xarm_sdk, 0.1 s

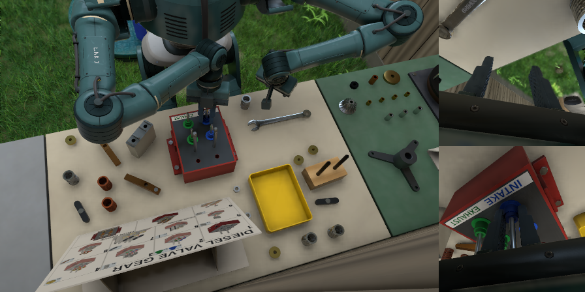R 268 -24 96, 25 -10 -96, 36 93 -1, 19. L 206 223 73, -26 33 -91, -77 -64 -1, 52. Base. Camera 711 -155 881, -40 16 -90, 28 96 5
right.set_servo_cartesian([268.4, -23.5, 96.0, -179.6, 15.7, 159.2])
right.set_gripper_position(146)
left.set_servo_cartesian([206.0, 223.5, 73.2, -179.5, 24.8, -50.1])
left.set_gripper_position(399)
base.move(0.0, 0.0, 0.0)

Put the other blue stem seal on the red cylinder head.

right.set_servo_cartesian([267.5, -23.5, 82.6, -179.3, 15.2, 159.2])
right.set_gripper_position(66)
left.set_servo_cartesian([206.8, 223.8, 72.7, -179.6, 24.9, -50.1])
base.move(0.0, 0.1, 0.0)
